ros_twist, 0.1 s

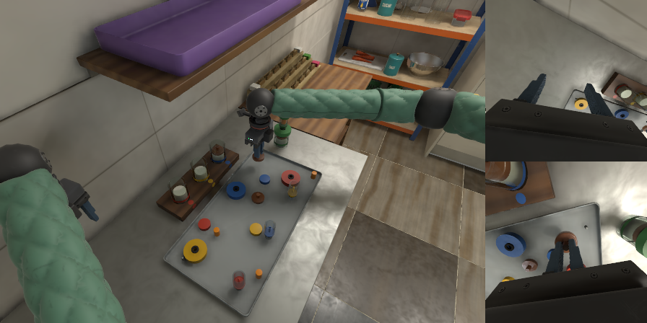R 908 -348 77, -1 0 -100, 1 -100 0, 12. L 1060 198 205, 1 0 -100, 18 -98 0, 75. Base. Camera 599 232 725, 37 -57 -73, -84 -54 -1

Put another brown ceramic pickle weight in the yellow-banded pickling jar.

right_twist: {linear: {x: 0.126, y: 0.158, z: 0.091}, angular: {x: 0.00, y: 0.00, z: 0.00}}
right_gripper: {position: 0.010}
left_twist: {linear: {x: 0.000, y: 0.000, z: 0.000}, angular: {x: 0.00, y: 0.00, z: 0.00}}
left_gripper: {position: 0.075}
cmd_vel: {linear: {x: 0.000, y: 0.000}, angular: {z: 0.00}}
